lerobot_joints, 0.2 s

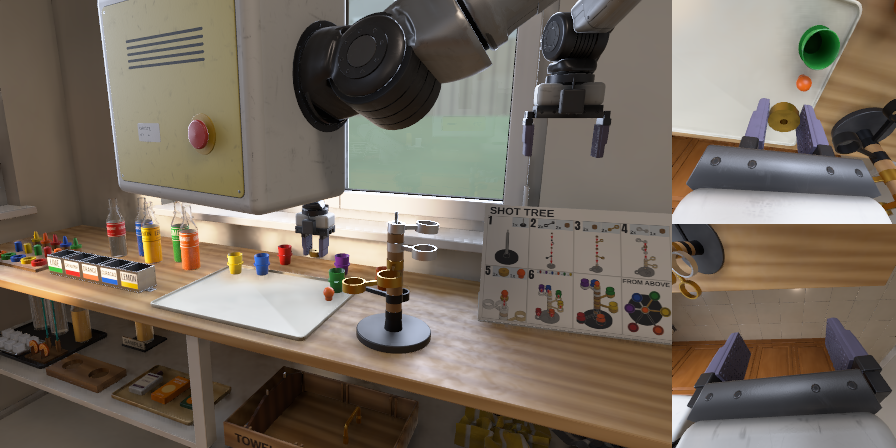R joints -21 125 16 124 114 -65 20, 398 -364 1238, 0 0 -100, 34 -94 0, 94. L joints 75 44 -107 101 72 -65 76, 478 228 938, 0 0 -100, 22 -97 0, 35. Torso joints 561. Base. Camera -432 -508 1294, 78 58 -23, 59 -81 0
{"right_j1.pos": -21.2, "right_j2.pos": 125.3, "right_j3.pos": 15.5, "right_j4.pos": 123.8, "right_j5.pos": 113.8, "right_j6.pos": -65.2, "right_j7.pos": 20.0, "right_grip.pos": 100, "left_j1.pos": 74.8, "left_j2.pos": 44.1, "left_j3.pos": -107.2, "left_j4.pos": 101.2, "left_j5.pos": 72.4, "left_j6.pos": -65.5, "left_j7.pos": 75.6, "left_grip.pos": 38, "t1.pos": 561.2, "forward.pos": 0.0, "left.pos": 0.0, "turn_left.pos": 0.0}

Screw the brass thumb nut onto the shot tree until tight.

{"right_j1.pos": -21.1, "right_j2.pos": 125.3, "right_j3.pos": 15.5, "right_j4.pos": 123.8, "right_j5.pos": 113.8, "right_j6.pos": -65.3, "right_j7.pos": 20.0, "right_grip.pos": 100, "left_j1.pos": 77.8, "left_j2.pos": 39.8, "left_j3.pos": -104.1, "left_j4.pos": 102.1, "left_j5.pos": 76.0, "left_j6.pos": -71.0, "left_j7.pos": 82.7, "left_grip.pos": 32, "t1.pos": 560.9, "forward.pos": 0.0, "left.pos": -0.1, "turn_left.pos": 0.0}
